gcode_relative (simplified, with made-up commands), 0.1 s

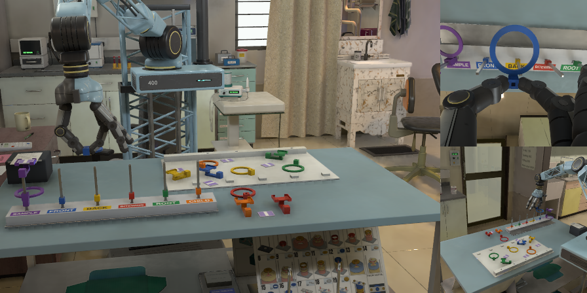R 834 -327 192, 1 4 -100, 11 99 4, 10, tips 0 -18 175, 30 107 171, 0 15 177, -30 95 176. Base. Camera 2092 -330 524, -93 26 -27, 27 96 -1

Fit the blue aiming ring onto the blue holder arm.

G91 G1 X-0.6 Y-20.3 Z-4.7 A0.0 B0.0 C0.0 S0.0
